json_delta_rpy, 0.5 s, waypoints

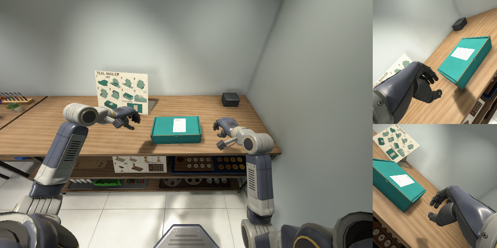R 529 -156 177, 40 12 -91, 87 26 42, 16, tips 15 31 124, 24 62 126, 7 62 126, -10 41 66, -21 39 60. L 549 255 207, 19 -8 -98, -90 39 -21, 25, tips 15 -27 125, 21 -67 125, 4 -66 125, -12 -67 122, -27 -69 109. Base. Head 0 45. Camera 115 1 640, 71 0 -70, 0 -100 0

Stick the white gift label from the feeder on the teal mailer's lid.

{"done": true}
